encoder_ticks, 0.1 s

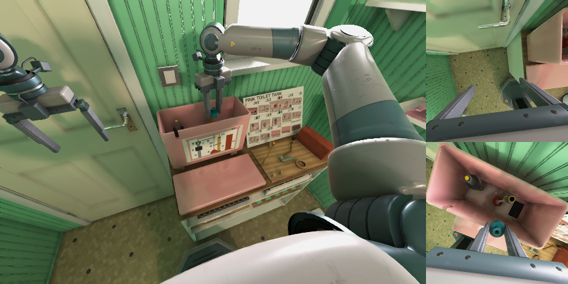R joints 105 39 -95 102 -78 92 -132, 598 -198 1102, -1 0 -100, 27 -96 0, 41. L joints 105 49 -89 110 -77 98 -118, 554 263 1134, 0 0 -100, 0 -100 0, 128. Torso joints 747. Base. Head -20 48. Camera 130 -27 1470, 63 -23 -75, -34 -94 0
3240,2490,962,3212,1163,3090,541,41,3245,2606,1031,3301,1177,3161,707,128,747,0,0,2048,1821,2594

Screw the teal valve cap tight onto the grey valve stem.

3222,2373,971,3092,1153,3084,459,1,3245,2606,1031,3301,1178,3161,707,128,747,0,0,2048,1822,2595
